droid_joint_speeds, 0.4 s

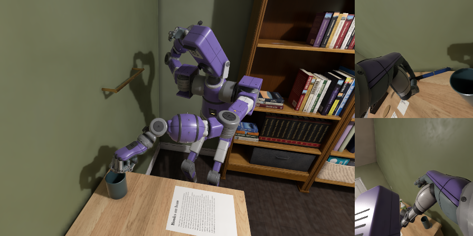R joints 112 132 24 132 133 -69 106, 172 -176 618, 74 58 -34, 67 -65 37, 96, tips 15 -12 123, 21 106 124, 4 106 125, -13 107 122. L joints 118 1 -82 55 40 -48 39, 751 -101 212, 40 -1 -92, -83 42 -37, 0, tips 18 -34 106, 19 -54 108, 6 -45 63, -10 -43 56. Torso joints 328. Camera 1082 309 752, -76 -41 -51, -50 87 4

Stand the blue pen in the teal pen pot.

[0.00, 0.00, 0.00, 0.00, 0.00, 0.00, 0.00, 0.00, 0.000, 0.000, 0.000, 0.000, 0.000, 0.000, 0.000, 0.000, 0.000, 0.000, 0.000, 0.000, 0.13, -0.31, -0.11, -0.45, 0.30, 0.29, -0.84, 1.00, 0.000, 0.000, 0.000, 0.000, 0.000, 0.002, 0.000, 0.000, 0.000, -0.002, -0.002, 0.000, -0.001]
